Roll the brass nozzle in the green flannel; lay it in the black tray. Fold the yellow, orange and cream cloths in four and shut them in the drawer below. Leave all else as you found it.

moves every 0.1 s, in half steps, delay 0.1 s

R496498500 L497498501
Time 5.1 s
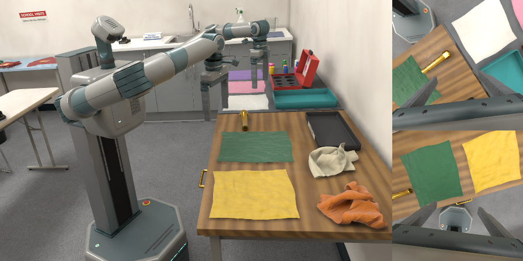C525 R510622541500600500447500415128e447565485 L569627642500600500553500585128e515572707

B501498505
R498498499 B505495516
R498498499 L497496498 B510490532
B514485547
B517481558
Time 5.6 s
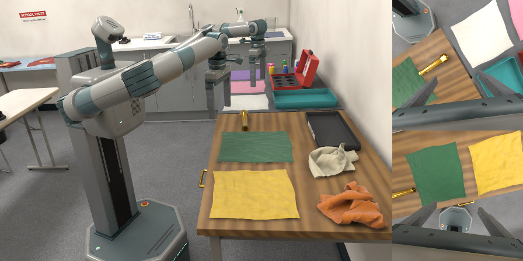C525 R515622546500600500453500412128e454566485 L567627651499600500547500588128e511572710

B520479565
B521479568
B520479567
B518481562
B516483554
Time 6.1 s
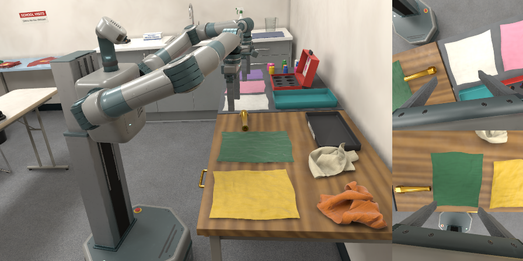C525 R532622567500600500479500402128e491566493 L553627681499600500521500598128e481572725

B512487542
B508492527
B503497511
hold
hold
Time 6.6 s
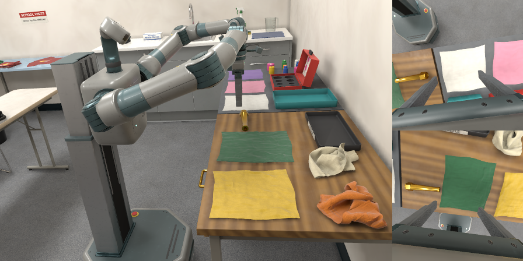C525 R536622575500600500487500401128e502565498 L547627691500600500513501599128e471572727

hold
hold
hold
R497500494500512500493 L497500494500512500496
R493500489500524500487 L496500486500524500491
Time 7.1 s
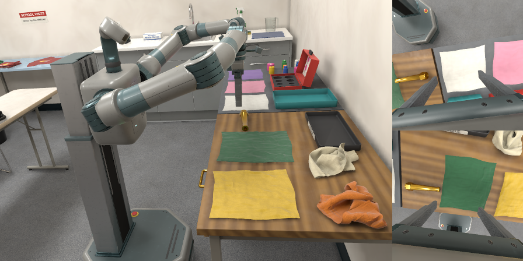C525 R536622575500600500486500401124e502565497 L547627691499600500514500599126e471572727

R488502477500534500500 L495504476500532500500
R485504466500536500493 L497508466500536500496
R482508455500538500500 L497512454500538500500
R478508446500540500494 L497516445500540500495
R476510438500542500500 L496520435500540500500e525492480
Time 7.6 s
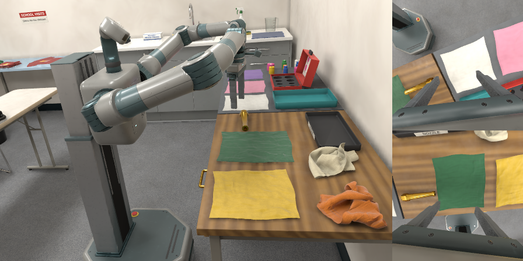C525 R533623567500600500458500409102e499565489 L547630683499600500541500591110e474572725

R473512431500544500493 L496522428501542498496
R470514425500544500500 L495524421501542498500
R468516419500544500494e464500426 L496526416498544499495
R468514416500546500500 L497526415498544499500
R468514416500546500493 L496528412498544499496
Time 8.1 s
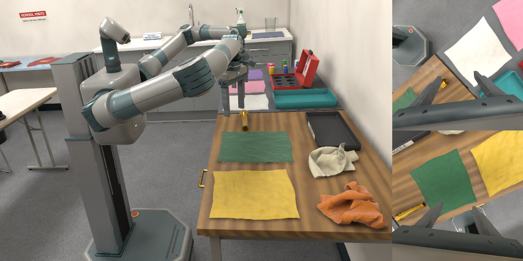C525 R528626552500600500433500426089e494565476 L547635667500600500566500575101e480571721

R467516414500546500500 L497528410500544500500e547492456
R467516414500546500494 L495528409500546500496e549492452
R467516414500546500500 L496528412500546500500e547492451
R468514416500546500493 L495526414498544499495
R469514422500546500500 L496526419498544499500
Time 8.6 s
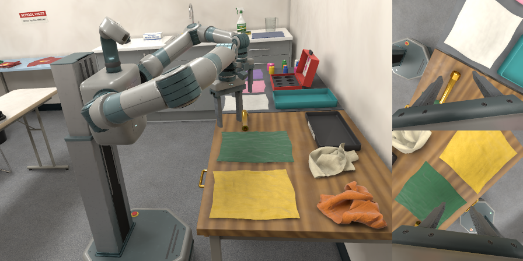C525 R521631531501600500409501459069e481566456 L547643646500600501590500544088e491569710

R472514426499544502494 L496524424498542499496
R475512432499542502500e455508450 L496522431500542500500
R475512439500542500493e459506460 L497520438500540500495
R479510448500540500500e463506464 L497516445500540500500
R483506458500538500494e470508471 L498512455498538499496
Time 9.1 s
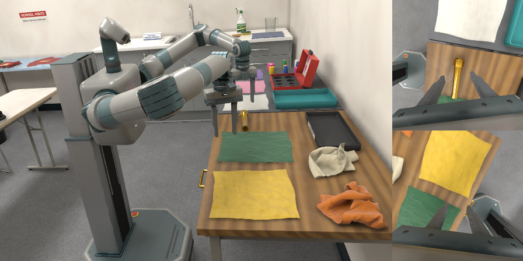C525 R516634516500600500400500491056e470568444 L547648630500600501599500513079e500570701

R488504470500536500500e479504481 L498508468498536499500
R491502481500534500500 L498506480500532500500
R494500490500522500500 L497502489500520500500
L498500496
hold
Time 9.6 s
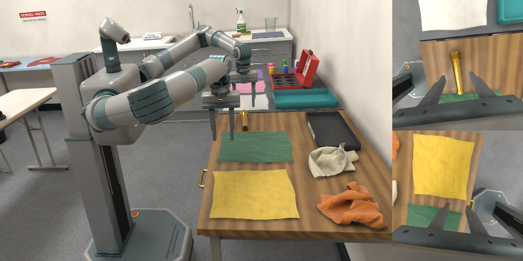C525 R514635512500600500401500512050e467568441 L547649626500600500600500492075e503571698

hold
hold
hold
R497498501 L497498501
R496498502 L496496502
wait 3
L498506499500502500496
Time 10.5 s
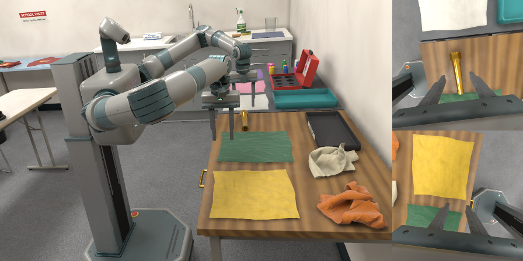C525 R514635512500600500401500512050e467568441 L546649626500600500600500492075e502571698

L498516499500502500492
L497532501
L497544501500500500496e509518496
L497556501e511524497
L497560501500500500496e512526495
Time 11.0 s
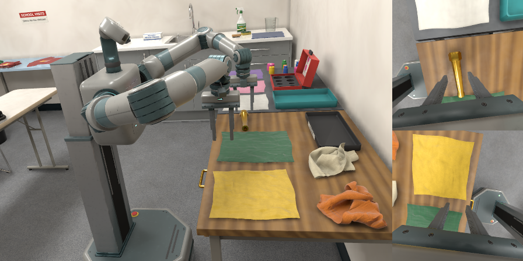C525 R514635512500600500401500512050e467568441 L546656626500600500600500491063e503573698

L497560501e512528495
L497554501498500499496
L497544501
L497530501
L498516499
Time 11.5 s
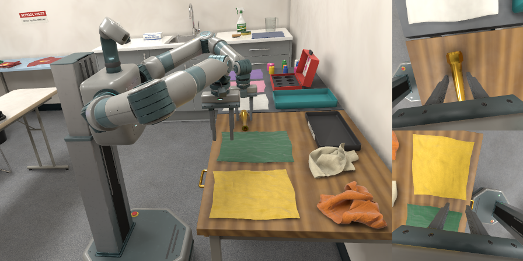C525 R514635512500600500401500512050e467568441 L546668626500600500600500491055e505579698

hold
L498500499
L497498501500500500493
hold
hold
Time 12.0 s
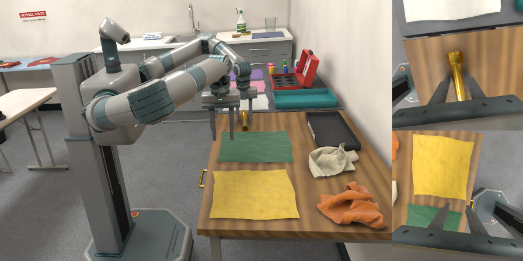C525 R514635512500600500401500512050e467568441 L546670626500600500600500491048e506580698

hold
L498496499500500500494
hold
L498498499500500500494
hold
L497498501500500500464
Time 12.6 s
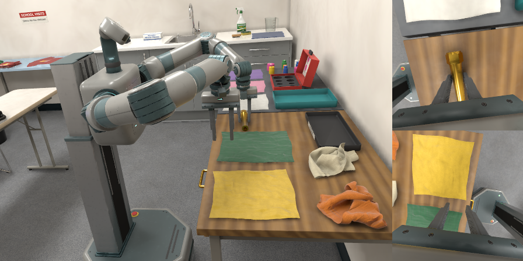C525 R514635512500600500401500512050e467568441 L546670626500600500600500491037e506580698

hold
L497498501
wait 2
L498490499
L498478496
L499464490
L498454487
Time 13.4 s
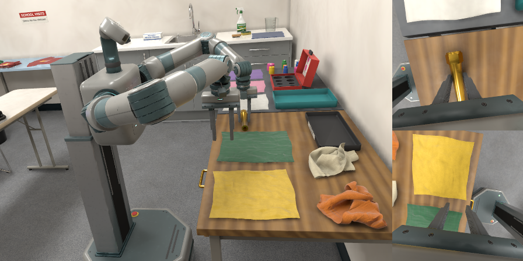C525 R514635512500600500401500512050e467568441 L546668626500600500600500491035e505579698

L496454484
L496460479
L497472470e512482472
L495484460500498500500e518484462
L493492445500496500500
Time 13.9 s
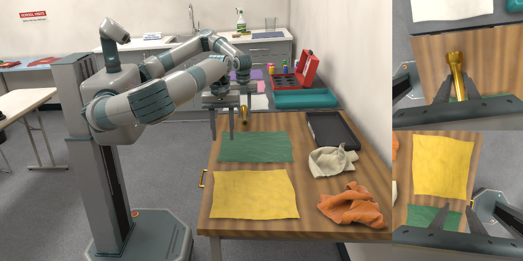C525 R514635512500600500401500512050e467568441 L546661621500600500600500491035e507575694

L491494432
L490494418501496498500
L489494408500494500500e536492419
L487494400498494499500e534492413
L487494395498494499500e533494408
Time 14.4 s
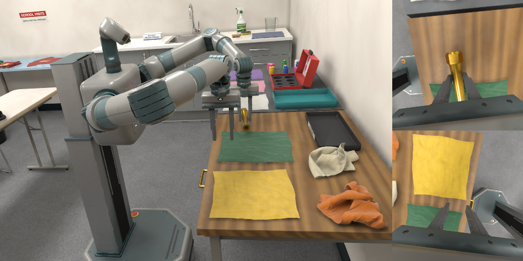C525 R514635512500600500401500512050e467568441 L545660606500600501600500495035e513573682

L487494395498494499500e529496406
L487494400498494499500e525496406
L489496408498494499500e520498414
L490496418e517502420
L493496433500496500500e513504434
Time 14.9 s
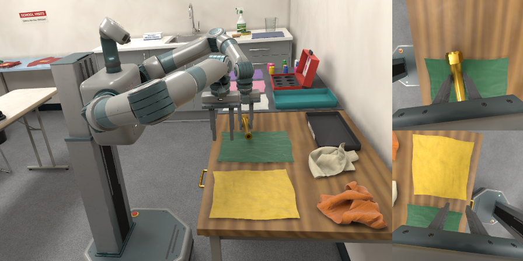C525 R514635512500600500401500512050e467568441 L543660583500600500600500500035e519571662

L494496448e509504445
L494500462e507506460
L496506472498500499500e505508471
L496516479
L498524483
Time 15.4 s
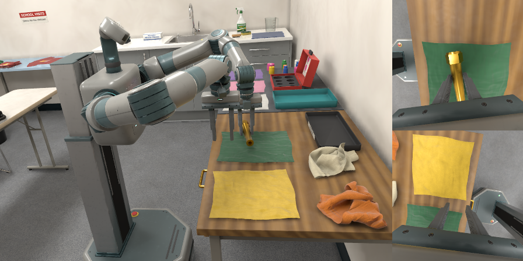C525 R514635512500600500401500512050e467568441 L542661570500600500600500501035e521572650

L499528486
L498528487
L498522492
L498514496
L497506498
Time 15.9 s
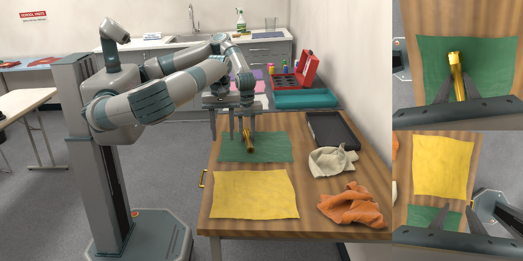C525 R514635511500600500401500512050e467568441 L542668567500600500600500501035e523576646

hold
hold
hold
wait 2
L498498503500500500517
hold
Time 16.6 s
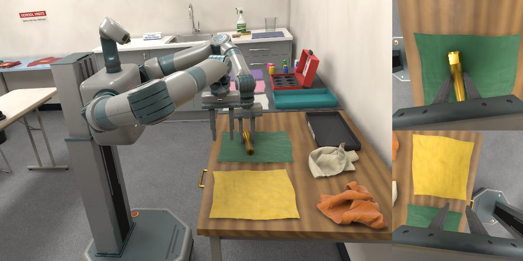C525 R514635512500600500401500512050e467568441 L542669567500600500600500501036e523577646

hold
hold
hold
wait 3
R498500503500500500497 L499486502
R497506505 L499472502
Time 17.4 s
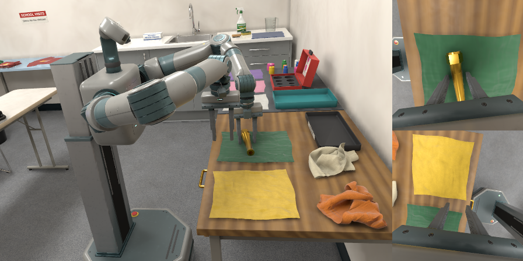C525 R514635512500600500401500512047e467568441 L542669567500600500600500501052e523577646

R497514510 L499452502
R497520512500500500495 L498442503e490466501
R499526518 L498444503e490468501
R500530521 L497456505500500500497
R500534523 L492472514500502500500
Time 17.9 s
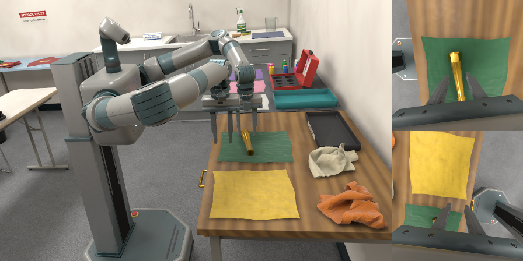C525 R514640514500600500401500512042e469570442 L542658567500600500600500501049e521570647

R499534525 L485488526
R500534532 L470496543500506500500
R500536544498500499497 L457500558500510500496
R501540558e548506542 L447500571500512500500
R502542568e554506550 L443502578500512500497
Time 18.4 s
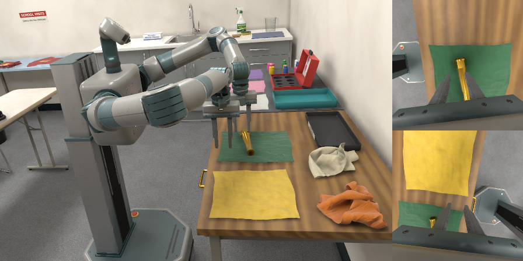C525 R514648521500600500401500512039e474573445 L536657575500600500600500497045e519569654

R504542572e555510553 L443502578499512502500
R504542572e556516556 L446504573499512502500
R503540562 L457506558
R503536550 L467506545502506501500
R499532534 L478512529
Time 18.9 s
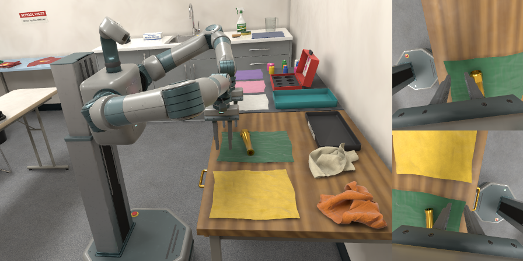C525 R515657536500600499401500512039e485574457 L525658590500600499599500489042e515568671

R499528522 L486520515502502501497
R497522512 L493526508e503512502
R498516508 L495524504
L496514502
hold
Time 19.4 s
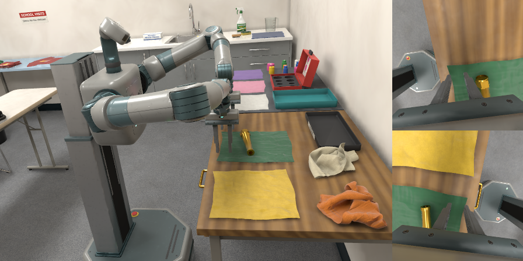C525 R515663540500600500401500512039e490578461 L523663593500600500599500487039e515570674

L497500501
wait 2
R499506502 L499504502
R500512500 L497512501
R500522500 L497522501
R498528499 L498528499
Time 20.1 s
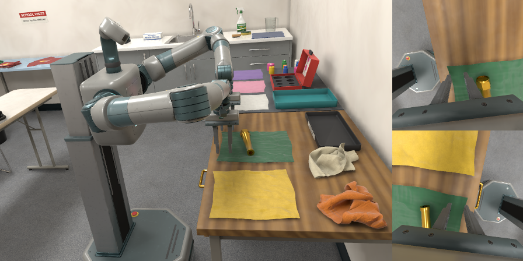C525 R515665540500600500401500512039e490579461 L522665594500600500599500487039e515572674

R498528499 L498528499
R498524499 L497524501
R499518502 L497518501
R497512501 L497512501
R499506502 L498506499
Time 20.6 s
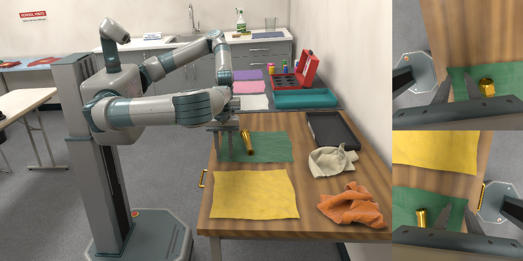C525 R515670540500600500401500512039e491582461 L522670594500600500599500487039e516575674

R498504499 L498502499
Re502500504
hold
hold
hold
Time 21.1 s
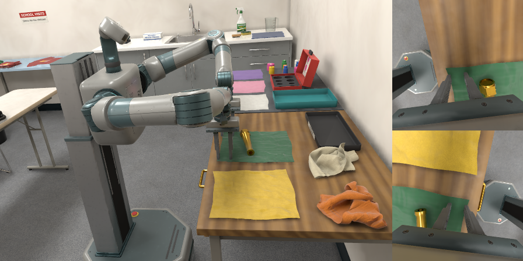C525 R515671540500600500401500512039e491582462 L522671594500600500599500487039e517575673

R498504499 L497504501
R498506499500502500496 L497506501500500500496
hold
R498506499500500500497
L500506500500500500497
R498506499500500500497 L500506500500500500495
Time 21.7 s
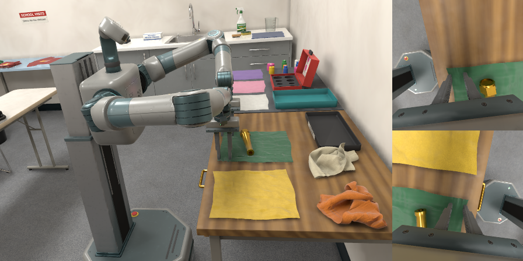C525 R515671540500600500401500513033e491583462 L522671594500600500599500487033e517575673

hold
R498506499500500500497 L499506502500500500497
hold
R498506499500500500497 L499506502500500500497
hold
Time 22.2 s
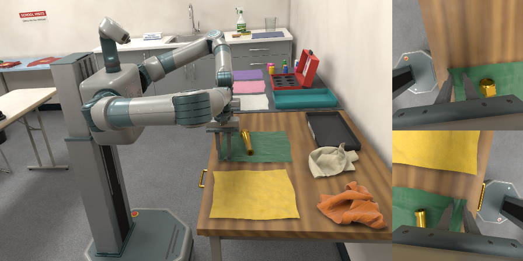C525 R515671540500600500401500513026e491583461 L522671593500600500599500487026e517575673

R498506499498500499497 L497506501500500500497
hold
R498506499500500500496 L497506501500500500496
hold
R499506497500500500495 L499506502500500500495
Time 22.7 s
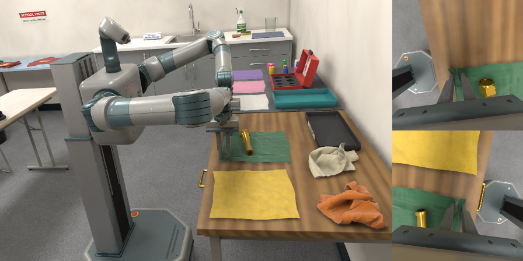C525 R515671540500600500401500513020e491583461 L522671593500600500599500487021e517575673

hold
R498506499498500499494 L499506502500500500494
hold
R498506499500500500497 L499506502500500500497
hold
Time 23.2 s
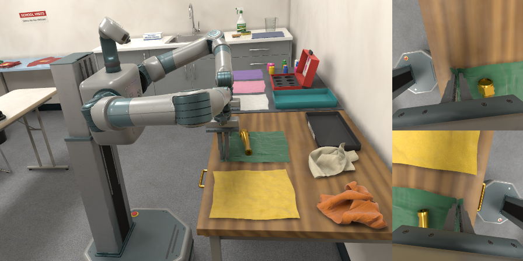C525 R515671540500600500401500513007e491583462 L522671593500600500599500487009e517575673

hold
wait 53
R499500497 L499500502
R501492498 L502492501
R504480498 L504482500
R506468497500500500495 L507470500
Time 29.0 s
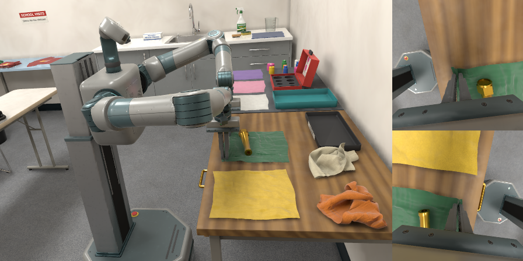C525 R516670540500600500401500513006e491582461 L523670593499600500599501487008e516575674

R508462498 L507464500
R513462498 L510464499
R520464498 L515468497e495482497
R527466497 L521470496
R533470496 L526472495
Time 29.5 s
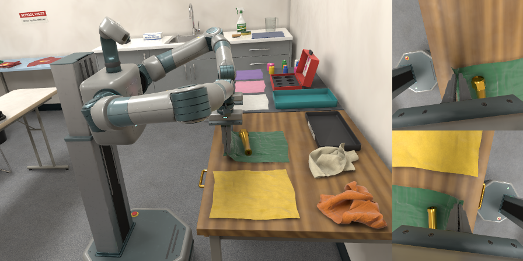C525 R519663539500600500401500513002e490579461 L526663593500600500599500487008e515572674

R541472494e505486512 L531474495
R545476494498500499500 L535480495
R550482494 L540484495501500498500
R551492493 L541492494
R552498494 L542496492
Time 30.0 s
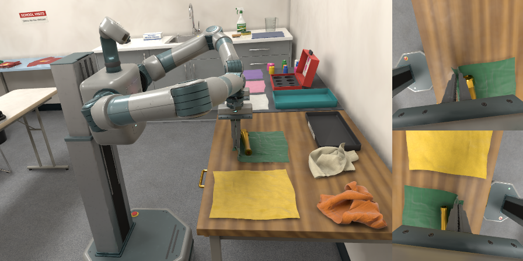C525 R529657538500600500401500513002e491576463 L534659592500600500599500487008e515570673

R558504492 L544502491
R561508491 L549502492
R561510491 L551502493
R560512493 L551502493e510514478
R555510493 L545504494e509510477
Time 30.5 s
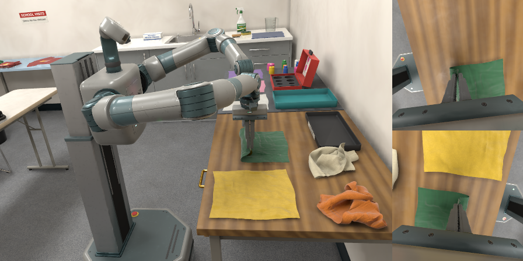C525 R544659537499600500401499513002e495580468 L546659590500600500599500487008e518573668

R548510493 L541504494
R535508495 L531502495
R523504497 L520500498
R513500498
L501498498
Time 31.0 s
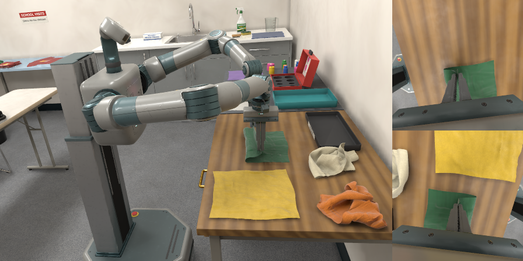C525 R552661536500600499401500513002e497582472 L553660589500600500599500487008e519574666

L498498499
hold
hold
R501500498 L504500500
R505502499 L510500499
R513504498 L518502497
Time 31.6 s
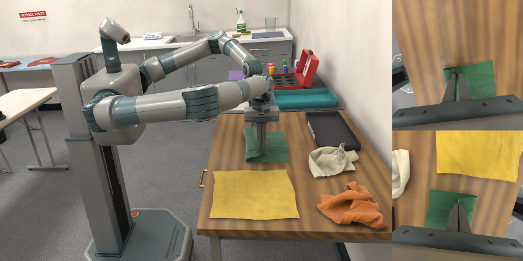C525 R553661535500600499401500513002e497582472 L553660589500600500599500487008e519574665

R517506498 L525504496
R520508498 L528506496
R519508499 L525508496
R515512497 L521510496
R513514498 L518512497
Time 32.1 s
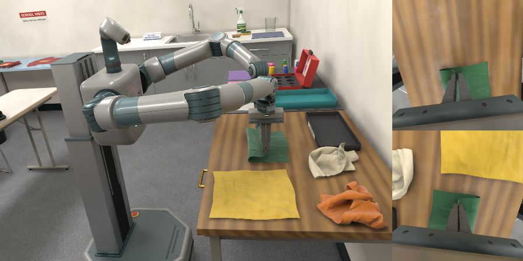C525 R557663535500600499401500513002e499585474 L559662588500600500599500487008e520577662

R510516499 L515516497
R510516499 L513520498
R508516498 L510520499e504510489
R504512498 L507514500e503508490
R500506500e503502506 L503506499
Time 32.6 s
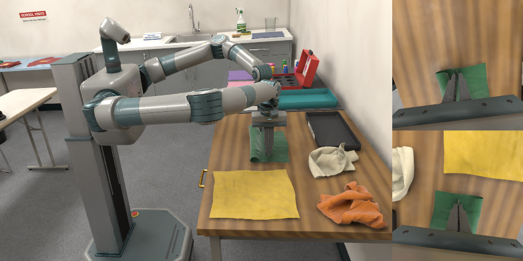C525 R560667535500600499401500513002e500587475 L563666588500600500599500487008e521579660

hold
hold
hold
hold
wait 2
R501498498500500500511 L502498501500500500505
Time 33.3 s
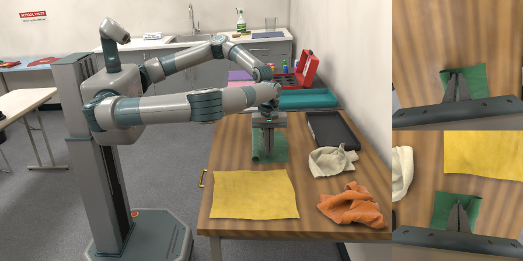C525 R560668535500600499401500513002e500586475 L563667588500600500599500487008e522580660

R505498499500500500524 L504498500500500500518
R508496498 L508496498
R510492499 L511492497
R507482500 L510482499
R504468500 L506470501
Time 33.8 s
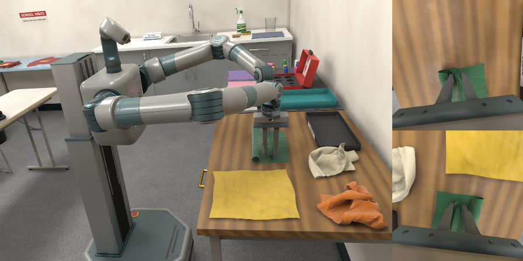C525 R561667535500600500401500513026e500587476 L564666588500600500599500487026e522580659

R503452499 L502452504
R503442499 L502440504
R500446500 L502442504
R500456500 L500456504e496480495
R500474500 L499474502
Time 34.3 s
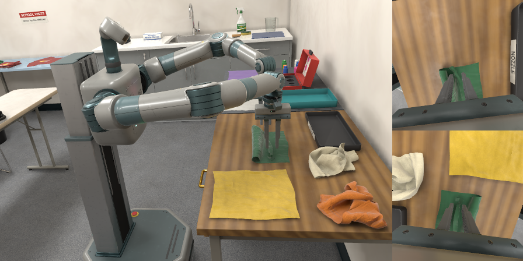C525 R562658534500600500401500513026e500582477 L566657588500600500599500487026e521576660

hold
L497496501
hold
hold
R498496503506508494503 L499496506497500501505
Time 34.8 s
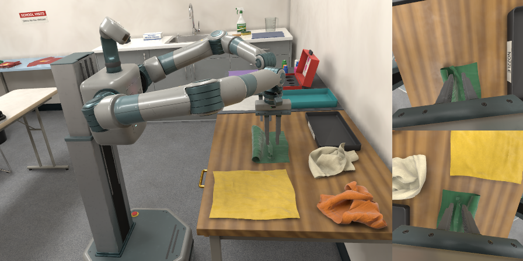C525 R563655534500600499401500513026e500580477 L566653589500600500599500487026e520574660

R499496506510516487506 L499494513496500500509
R498494508515522483500 L500492523493500500500
R497494512517524480503 L500490532488500500504
R497492517518524478500 L501486542485500503500
R496490519518526478503 L502484552482500503504
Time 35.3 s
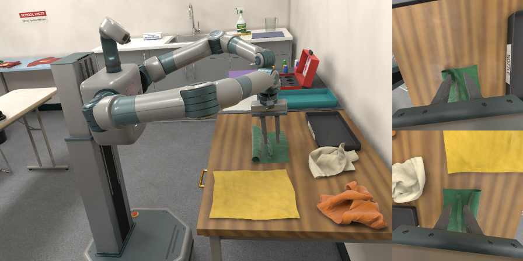C525 R563654536511599508404509527035e496580471 L566652593500600495599500487039e519574665

R494488522518526478500 L502482559479500504500e479516576
R494488522518528478503 L502480564479500504505
R492488525519528476500e479494472 L504478565477500503500
R492488525519528476503e481498473 L502478564477500503504
R490488524520528477500e484500477 L503482562480500502500
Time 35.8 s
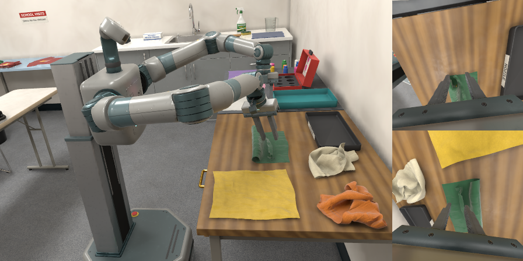C525 R562652541531594517415520548044e491580462 L567648606497598478599500487052e513578683

R490488524520530477503 L502482557480500502504
R491488523520530477500 L503484550483500502500
R493488524520528474503 L503484543485500503505
R494490522519528476500 L500488532489500503500
R494492522519528476500 L500492521
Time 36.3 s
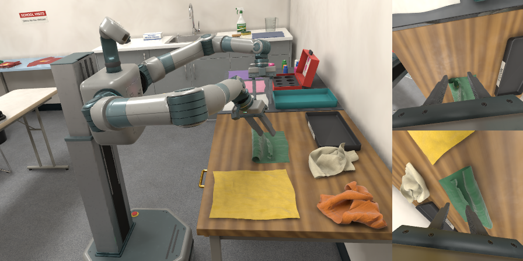C525 R560650547552583521432525569050e488580458 L568645618496593465599500487061e507582697

R495494520520528477500 L498494511497500501500
R495496520520528477505
R495498520519528476500
R496502523519528476500
R495504525519530476500e530554529
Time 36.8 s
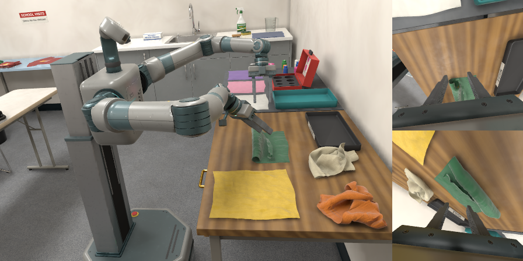C525 R560649551570569518454524585055e490588458 L568644621495593463599500487061e505584700

R495506525519530476505e532552537
R495506525520530474500
R494510526520530474500
R495508525520528474500
R494508522519528476505e532562560
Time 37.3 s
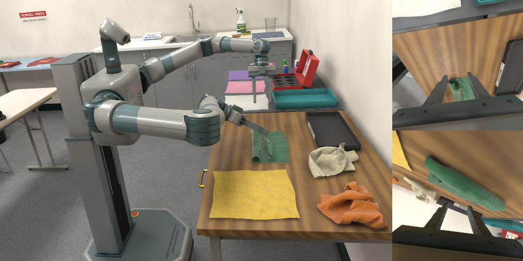C525 R559651558586551509481515597060e498603468 L568644621495593463599500487061e505584700

R493510519518528478500e534526569
R492510518518528478500e541456589
R494508515516526477500e541422600
R497500510516526477505e535426599
R498498503517526480500e526456590
